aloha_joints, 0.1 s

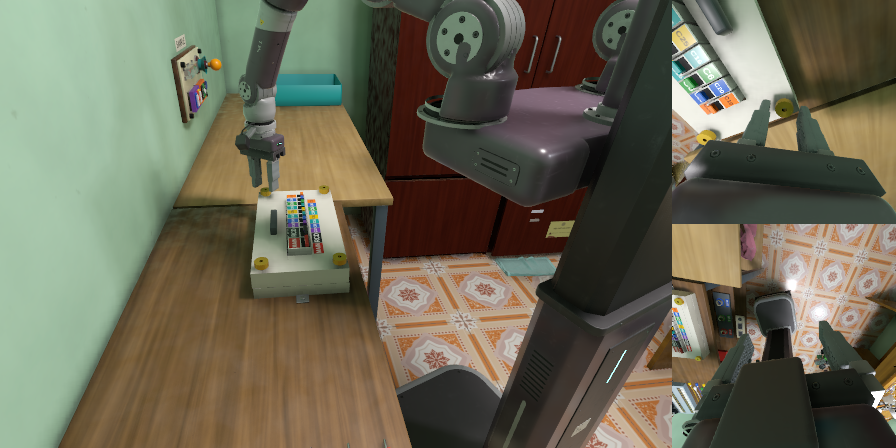R joints -8 13 0 119 0 48 8, 388 -144 370, 0 0 -100, 0 -100 0, 94. L joints 24 61 10 82 -1 26 -78, 473 376 90, -1 0 -100, 81 58 0, 38. Torso joints 827. Base. Camera -372 630 502, 75 -40 -52, -46 -89 2
[0.424, 1.072, 0.181, 1.430, -0.009, 0.461, -1.367, 0.41, -0.135, 0.230, -0.003, 2.085, 0.000, 0.830, 0.135, 1.00, 0.827, 0.000, 0.000, 0.000]

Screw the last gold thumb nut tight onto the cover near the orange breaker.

[0.423, 0.973, 0.169, 1.486, -0.008, 0.520, -1.367, 0.58, -0.135, 0.229, -0.003, 2.086, 0.000, 0.830, 0.134, 1.00, 0.827, 0.000, 0.000, 0.000]
